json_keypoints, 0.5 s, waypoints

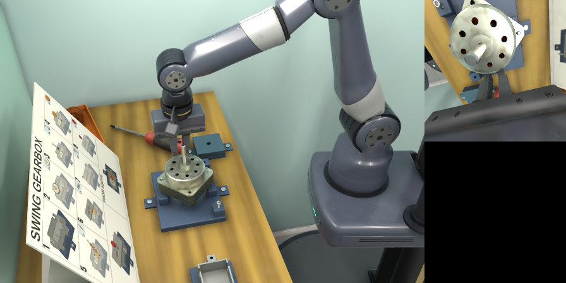R 502 67 84, 0 -1 -100, 97 24 0, 13. Base. Camera 417 885 791, 1 -77 -63, -100 0 -1
{"arm": {"points": [502.7, 67.5, 203.9, 486.1, 62.5, 84.0, 518.5, 70.5, 83.9]}, "base": [0.0, 0.0, 0.000]}

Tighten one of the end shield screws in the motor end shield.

{"arm": {"points": [503.8, 67.6, 204.0, 490.6, 62.7, 84.1, 515.6, 71.0, 83.9]}, "base": [-0.1, 0.1, 0.000]}
